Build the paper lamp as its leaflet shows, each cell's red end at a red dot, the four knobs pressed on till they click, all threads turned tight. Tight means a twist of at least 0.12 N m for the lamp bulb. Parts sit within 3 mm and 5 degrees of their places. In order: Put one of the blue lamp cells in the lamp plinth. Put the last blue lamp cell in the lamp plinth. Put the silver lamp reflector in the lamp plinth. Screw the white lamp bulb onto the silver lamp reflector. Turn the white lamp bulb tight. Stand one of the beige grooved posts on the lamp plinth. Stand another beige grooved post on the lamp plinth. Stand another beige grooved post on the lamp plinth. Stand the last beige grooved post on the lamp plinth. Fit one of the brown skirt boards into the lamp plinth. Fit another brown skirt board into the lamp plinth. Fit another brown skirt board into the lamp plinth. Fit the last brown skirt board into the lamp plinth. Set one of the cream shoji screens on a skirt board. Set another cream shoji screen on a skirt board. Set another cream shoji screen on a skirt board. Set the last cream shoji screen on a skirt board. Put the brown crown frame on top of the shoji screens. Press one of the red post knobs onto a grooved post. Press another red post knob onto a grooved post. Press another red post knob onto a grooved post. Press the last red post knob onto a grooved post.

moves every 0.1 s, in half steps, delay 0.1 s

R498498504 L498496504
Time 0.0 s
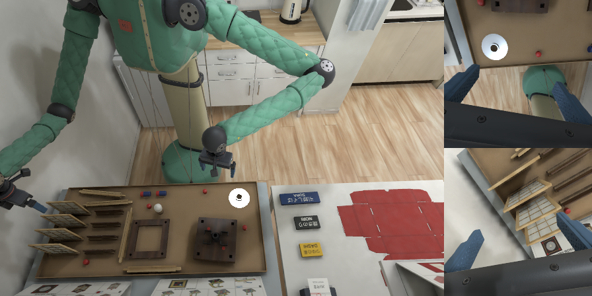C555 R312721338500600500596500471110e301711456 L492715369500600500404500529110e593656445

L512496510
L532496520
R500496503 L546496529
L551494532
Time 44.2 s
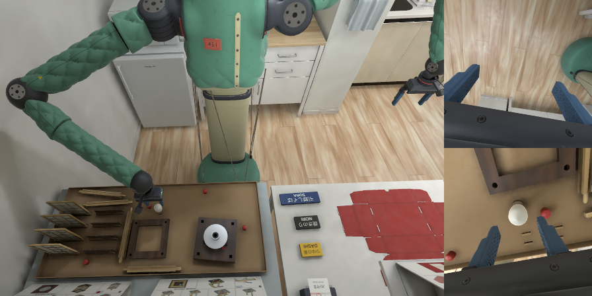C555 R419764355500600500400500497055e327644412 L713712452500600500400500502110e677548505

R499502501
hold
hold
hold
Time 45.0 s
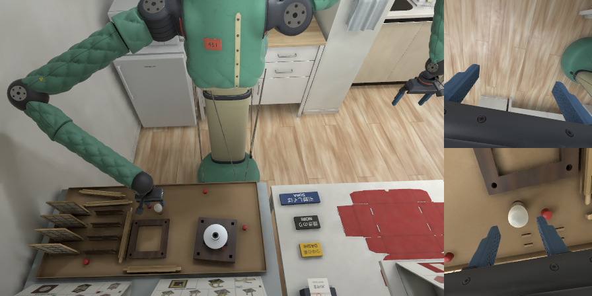C555 R419765356500600500400500497055e327645412 L713712452500600500400500502110e677548505

hold
hold
R497514503499500499500
R496530501
R496540501
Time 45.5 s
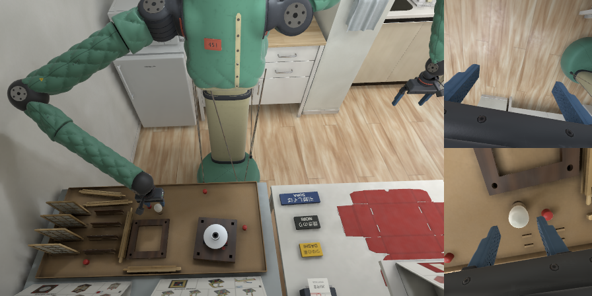C555 R419767356500600500400500497055e328646412 L713712452500600500400500502110e677548505

R499542501e516518482
R500542503
R499536501
R499522501
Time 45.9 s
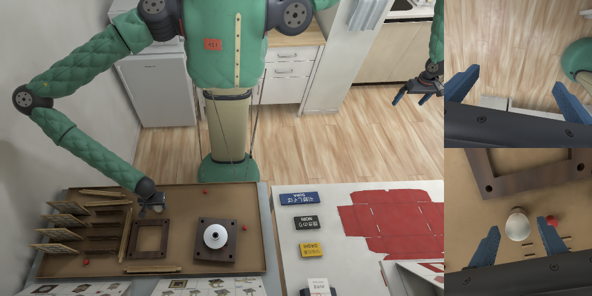C555 R419777356500600500400500497055e330650410 L713712452500600500400500502110e677548505

hold
hold
R497496503500500500496
hold
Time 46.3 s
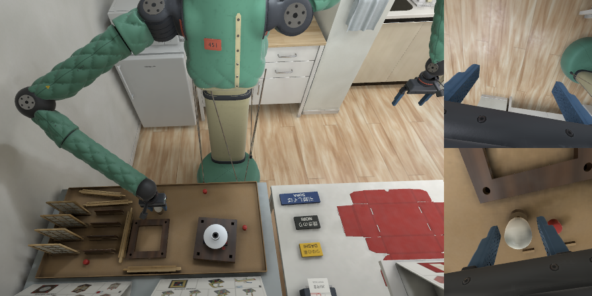C555 R419778356500600500400500497055e330651410 L713712452500600500400500502110e677548505

R499498501
R499500501500500500496
hold
R499498501499500499496
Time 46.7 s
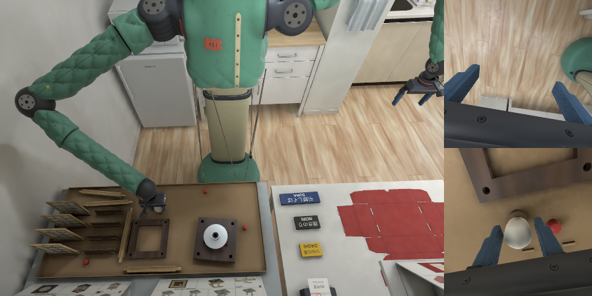C555 R419779355500600500400500497047e331651409 L713712452500600500400500502110e677548505

hold
R498498504500500500496
hold
R499498501500500500496
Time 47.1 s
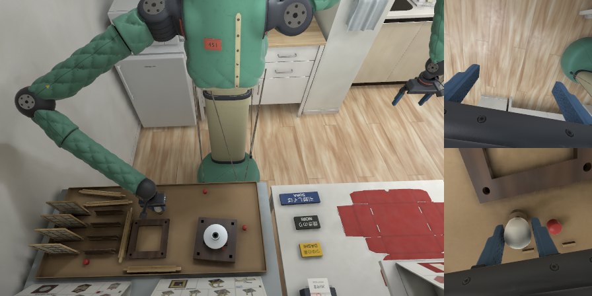C555 R419778356500600500400500497039e330651410 L713712452500600500400500502110e677548505

hold
R499498501500500500496
hold
R499498501500500500496
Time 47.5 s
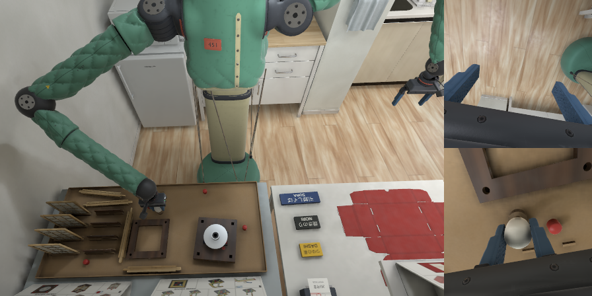C555 R419778356500600500400500497033e330651410 L713712452500600500400500502110e677548505

hold
R499498501500500500496
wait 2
R499476501
R500456503
R504450499
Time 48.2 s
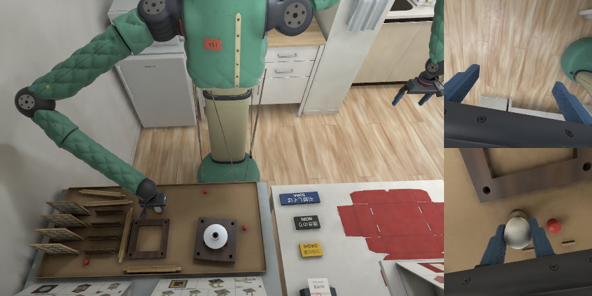C555 R419775355500600500400500497033e329649411 L713712452500600500400500502110e677548505

R512454495500496500500
R536456483500488500500
R562460470500480500500e535496446
R581466461500474500500e551496426
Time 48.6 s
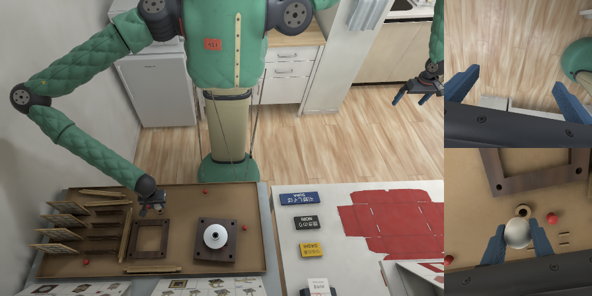C555 R424766353500600500400500491033e332646405 L713712453500600500400500502110e677548505

R595468453500470500500
R600470452500468500500
R603468452500468500500
R597470454499468499500
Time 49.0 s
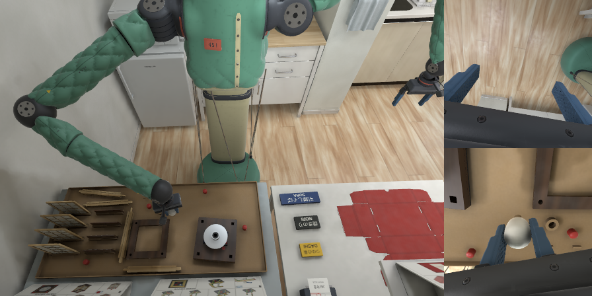C555 R445759342500600500405500469033e346647388 L714712452500600500400500502110e677548505

R601470453499468499500
R600472452500468500500e590496423
R598474453500468500500e592492426
R598478453499470499500
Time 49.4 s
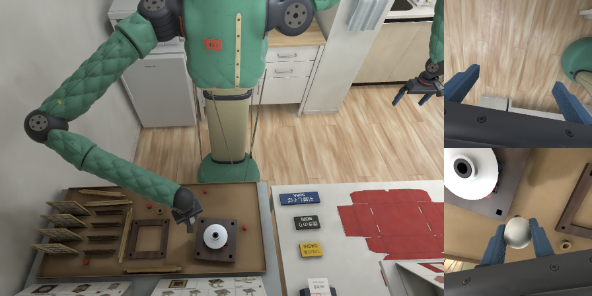C555 R467754331500600501415500447033e363646372 L713712452500600500400500502110e677547505

R590484456499472499500
R571494468500478500500
R546506479500484500500
R522518491499492499500
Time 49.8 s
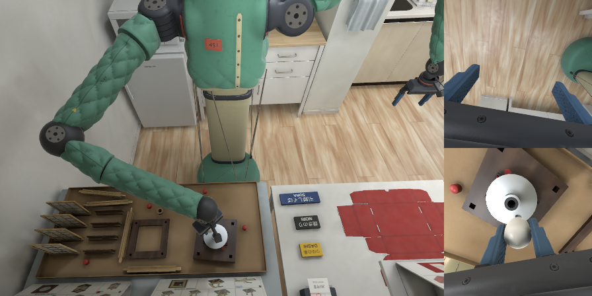C555 R485752322500600501427500432033e378647363 L714712452500600500400500502110e677547505

R506524497
R499514501
R497502503
hold
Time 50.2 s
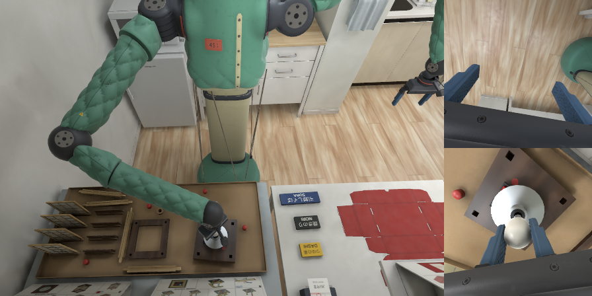C555 R487756321500600500429500430033e379649363 L713711452500600500400500502110e676547505

hold
hold
R499500501500498500500
R497504503
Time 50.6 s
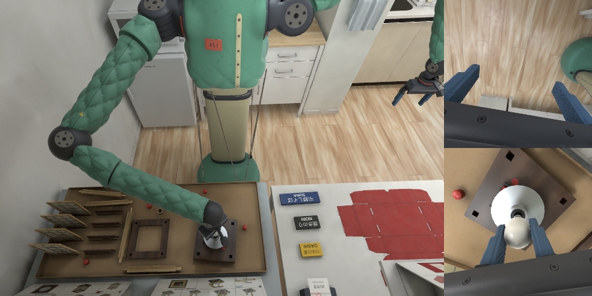C555 R487756321500600500429500430033e380649363 L714712452500600500400500502110e677547505

R497506503
R497506503
R497506503
R499508501
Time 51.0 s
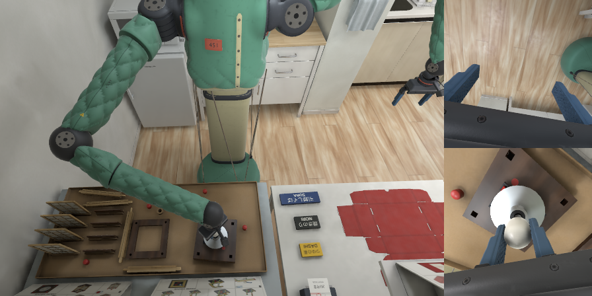C555 R487758321500600500429500429033e380650363 L713712452500600500400500502110e677547505

R500508503
R498506504
R497506503
R497506503
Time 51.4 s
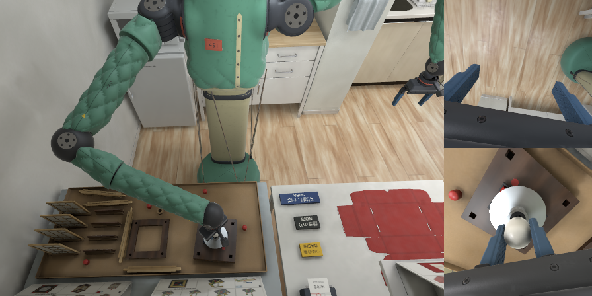C555 R487760321500600500429500429033e380651363 L713712452500600500400500502110e677547505

R497496503
hold
hold
hold
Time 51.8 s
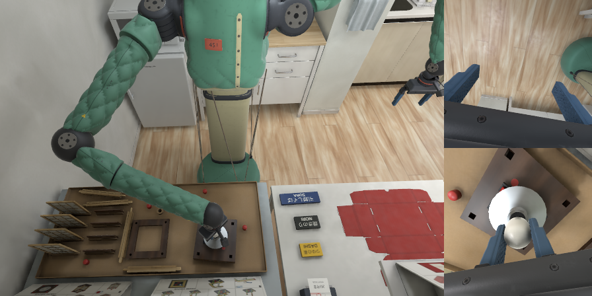C555 R487760321500600500429500429033e380651363 L713712452500600500400500502110e677547505

hold
hold
R499498501500544500500
R499498501500590500500
R499498501500606500500
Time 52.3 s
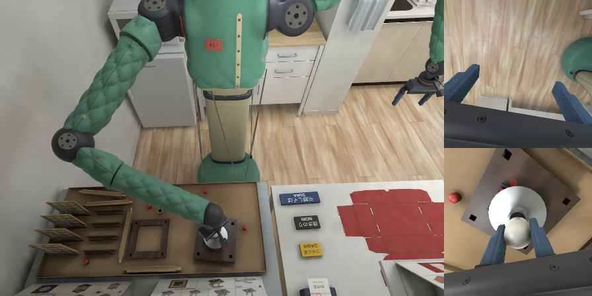C555 R487760321500600500410500457033e379654365 L713712452500600500400500502110e677547505

R499498501499606501500e505530509
R499498501500606500500
R499498501500608500500
R497498503499608501500e505534512
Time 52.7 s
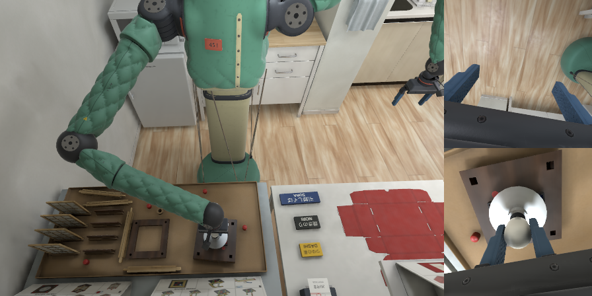C555 R487760321500600500406500534033e378661368 L713712452500600500400500502110e677547505

R497498503499608501500
R497498503500606500500
R497498503500608500500e507536513
R497498503500606500500
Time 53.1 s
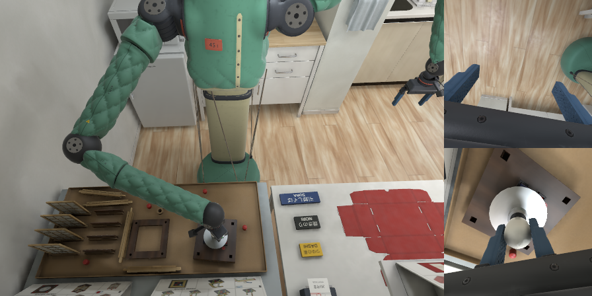C555 R487760321500600500452500587033e377669372 L713712452500600500400500502110e676547505

R497498503500606500500
R497498503500608500500
R497498503500606500500e509536516
R497498503499604499500
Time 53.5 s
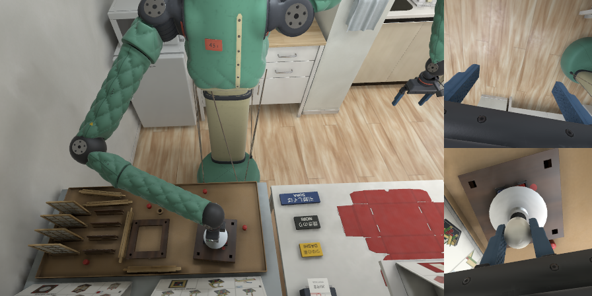C555 R487761321499600500530500596033e377677377 L713712452500600500400500502110e676547505

R497498503499606499500
R497498503500608500500e515542519
R496498504500608500500
R498498504500608500500
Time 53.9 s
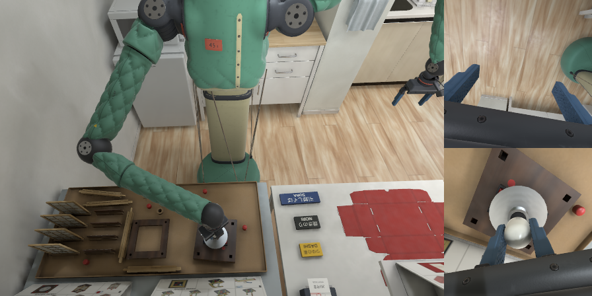C555 R487761320500600500589500545033e378685382 L713712452500600500400500502110e676547505

R498498504500608500500e519542521
R498498504500606500500
R498498504500606500500
R498498504499606499500e523544525
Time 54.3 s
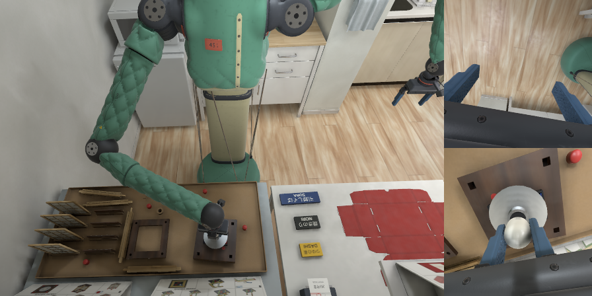C555 R487761321499600500591501458033e381695388 L713712452500600500400500502110e677547505

R498498504499610499500
R498498504499606499500
R498498504499604499500e529546528
R500498503499608499500
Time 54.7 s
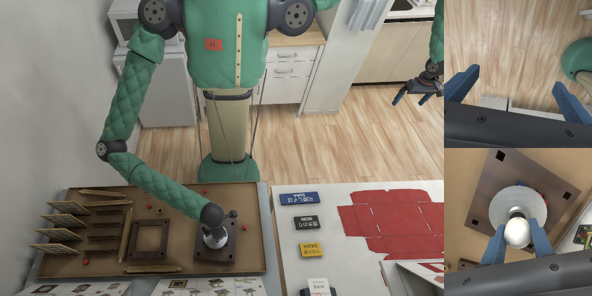C555 R487761321499600500542501409033e385704395 L713712452500600500400500502110e677547505

R500498503499602499500
R500498503499560499500e525528515
R500498503500524500500
hold
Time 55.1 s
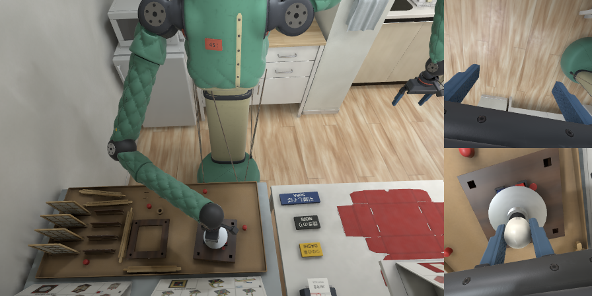C555 R487761321500600500484500401033e388711400 L713712452500600500400500502110e677547505

hold
R500498503500498500510
hold
hold
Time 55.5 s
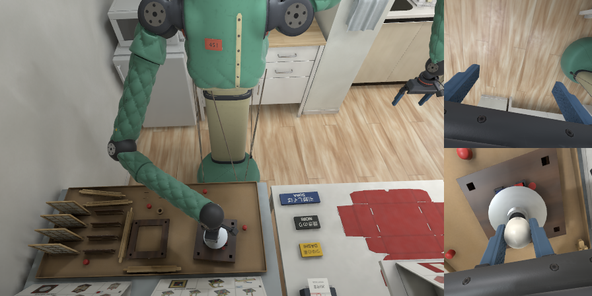C555 R487761321499600501484500401043e389711399 L713712452500600500400500502110e677547505

R497498503
R497498503499494499500
R499496501499458499500
R499496501500418500500e486460464
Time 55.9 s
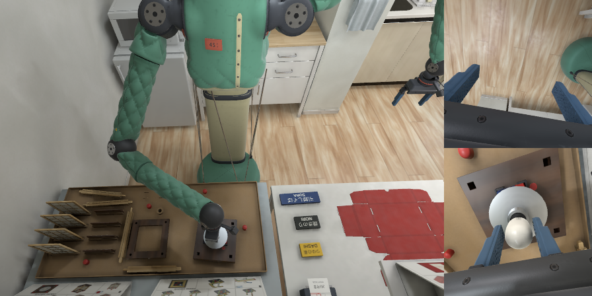C555 R487761321500600500498500400043e387709399 L713712452500600500400500502110e677547505

R496496501500402500500
R497498500500398500500
R499498501501398499500e489454461
R499496501501396499500
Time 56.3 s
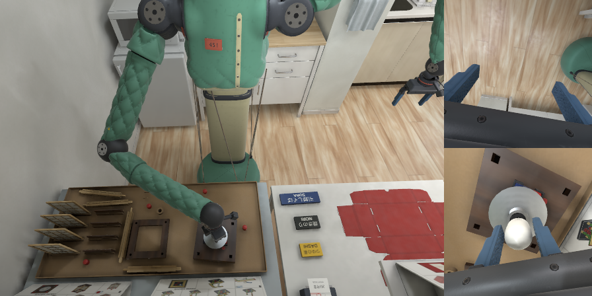C555 R487761321500600500574500433043e382699391 L713712452500600500400500502110e677547505

R497496503500396500500
R498496504500398500500
R499496501501400499500e497458464
R499496501501398499500
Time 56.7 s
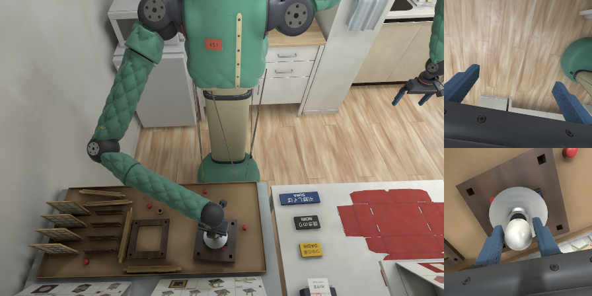C555 R487761321500600500600500494043e379690385 L713712452500600500400500502110e677547505

R497496500500398500500
R499496501500398500500e504460469
R499496501500396500500
R497496503500398500500
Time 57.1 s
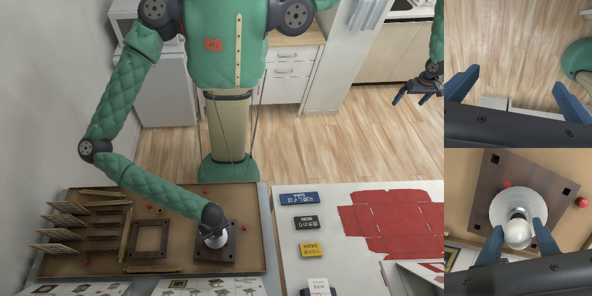C555 R487761321500600500576500565043e378681379 L713712452500600500400500502110e677547505

R498496504500396500500
R500496503501398501500e510462472
R499498501501398501500
R497496500501398499500
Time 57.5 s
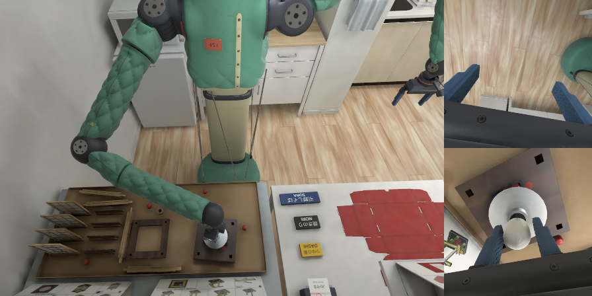C555 R487761321499600500507500600043e378673374 L713712452500600500400500502110e677547505

R499496501501400499500e508466476
R497496503500400500500
R499496501500398500500
R498498504500396500500
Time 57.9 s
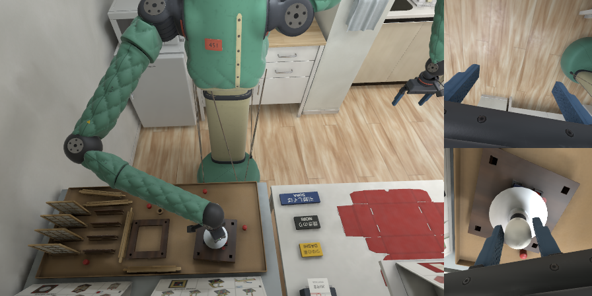C555 R487761321499600500436499577043e378666370 L713712452500600500400500502110e677547505

R500498503500398500500e515468478
R499496501500404500500
R499496501501442499500
R497498503501480499500
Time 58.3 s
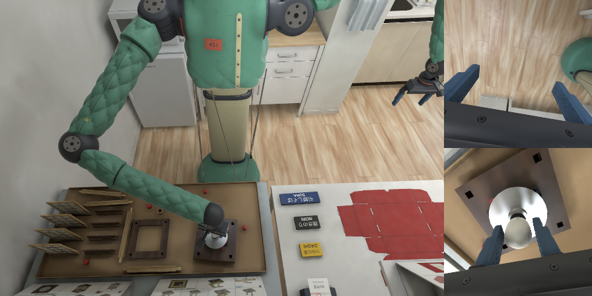C555 R487761321499600500403499524043e379660367 L713712452500600500400500502110e677547505

hold
hold
R499496501500502500496
hold
R499498501500500500496
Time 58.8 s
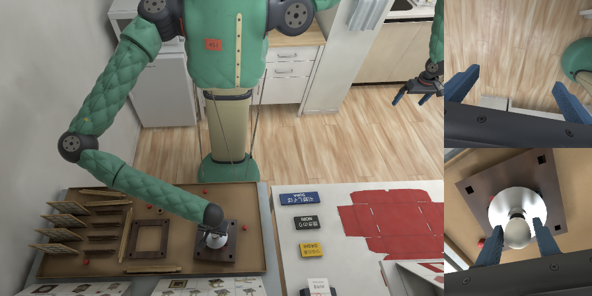C555 R487761321500600501403500522039e379660367 L713712452500600500400500502110e677547505

hold
R497498503500500500496
hold
R497496503500500500496
